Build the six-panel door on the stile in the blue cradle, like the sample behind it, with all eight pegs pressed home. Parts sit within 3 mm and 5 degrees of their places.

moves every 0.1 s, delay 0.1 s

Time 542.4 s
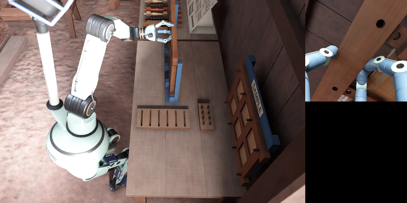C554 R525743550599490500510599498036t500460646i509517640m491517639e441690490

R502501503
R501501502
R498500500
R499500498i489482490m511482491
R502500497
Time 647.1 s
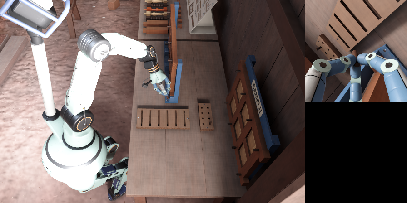C554 R515789478542584467486542589004t500491646i509505646m491504646e442680451

R487506540488487495500
R489507542488487494500
R490508543489487494500m523491484
R491508543490487494500
R492509544490487493500
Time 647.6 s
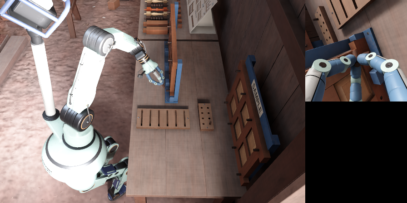C554 R509792500559571462471563572004t500491646i509505646m491505646e443687466

R493510544489487493500
R493511543489487493500
R494511543490487493500
R495511542490487493500
R496512542490486492500
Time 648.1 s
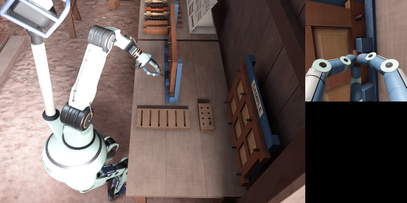C554 R506797524576555466465579550004t500491646i509505646m491505646e441700484

R497513541490486492500
R497513539490487492500
R497513539490487492500
R497513538490487492500
R498513537490487492500
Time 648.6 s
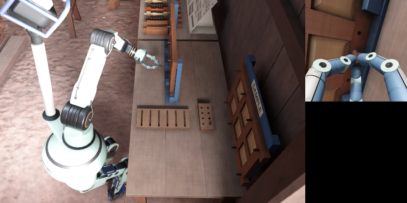C554 R504804547590537477469592525004t500491646i509505646m491505646e438717499

R499514536490487491500
R501514534490488491500
R507512529491489492500
R513510522493491494500
R516505511496495496500
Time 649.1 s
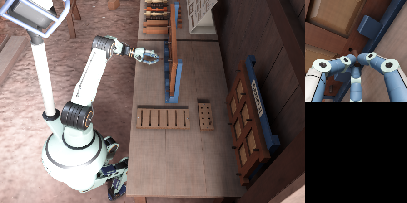C554 R505810565598520492480598502004t500491646i509505646m491505646e436735509

R516501503
R510500500
R504500499
hold
hold
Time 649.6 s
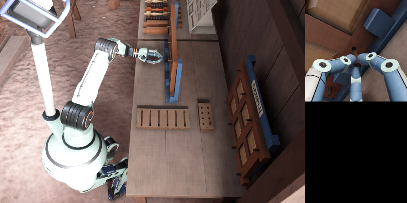C554 R511811567598517494483598499004t500491646i509505646m491505646e438739509

Rt501516490i476487481
R503501500500499499500
R505502499501497498500
R505502499501497498500
R504502499500498499500
R504501500
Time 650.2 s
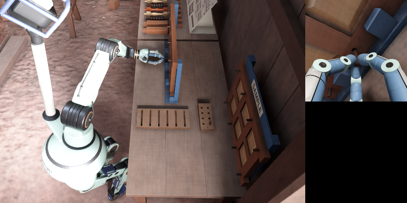C554 R513811567599515498485599500004t500492646i509506646m491505646e439739509

R505500500
R506500500
R506500500
R505500500
R505500500
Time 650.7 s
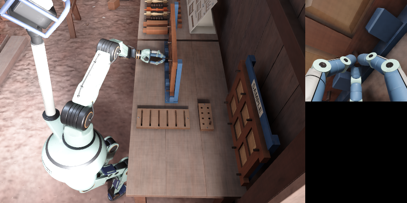C554 R515812567599515498485599499004t500492646i509506646m491505646e441740508

R504500500
Rt501516491m523492485
hold
hold
R503500500
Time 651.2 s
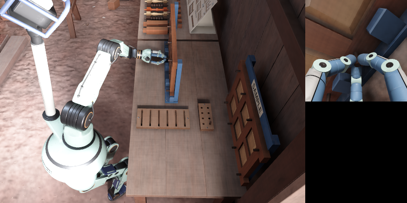C554 R517812567599515498485599499004t500492646i509506646m492505646e442740508

R507500500
R510500500
R510500500
R509500499
R511500499
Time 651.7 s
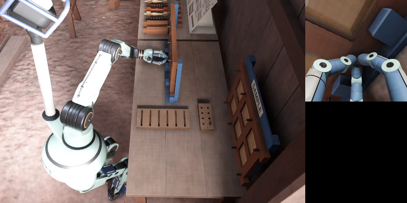C554 R519812567599515498485599499004t500492645i510506646m492506646e443741508

R511501500
R512501499t500516490i477486484m521486484
hold
hold
hold
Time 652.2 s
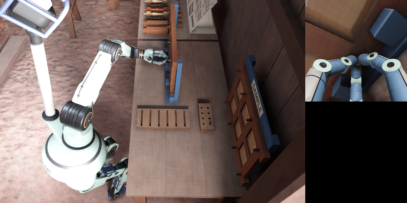C554 R520811567599515498485599499003t500493644i510506645m492505645e443741508

R506501499t500511494i482489489m517490489
R502502499t500504498i493496497m506497497
R501502499t500499500i501500500m499501500
R501501499t500497500i502502500m498502500
Rt500495500i504502500m496503500
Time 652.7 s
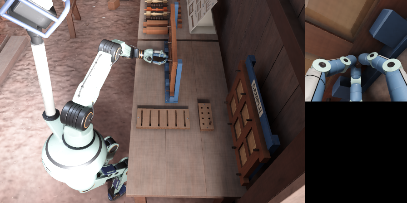C554 R520811567599515498485599499006t500492645i511507646m490505646e443741508

R501501500t500491501i506504500m494504500
R496501500t500489501i505502500m494504500
R491500500t500493501i503501500
R486498500m498501501
R483497500t500500501
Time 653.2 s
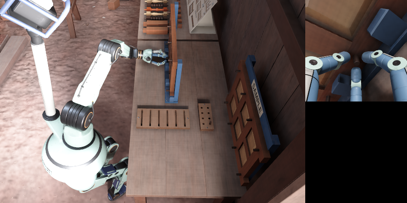C554 R517812567599515498485599499023t500480646i517510646m483510646e442741508

R488498500
hold
hold
hold
R496498490502502503500
R492495479504505507500
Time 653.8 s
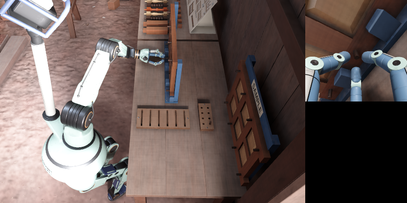C554 R513811567599515498485599499023t500481647i517510646m483510647e440739508

R491491469505509510500
R492489462507511512500
R495488459508512513500
R498487458508513513500
R501488458508513513500
